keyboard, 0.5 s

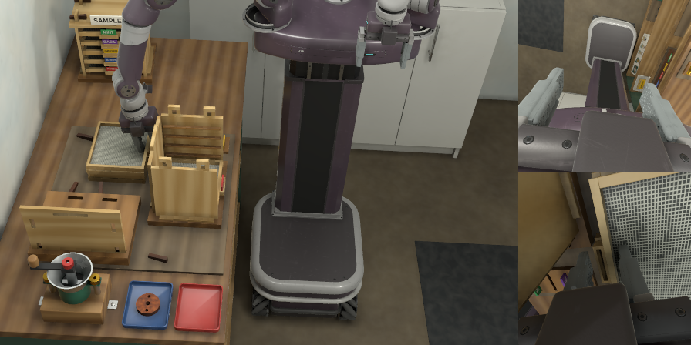R -256 1387 1414, 17 99 0, -98 17 4, 34. L 327 1044 1374, 0 100 0, -100 0 3, 94. Base. Camera 1457, 3 72 69, 100 -3 0

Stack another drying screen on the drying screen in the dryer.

R> f1 x34
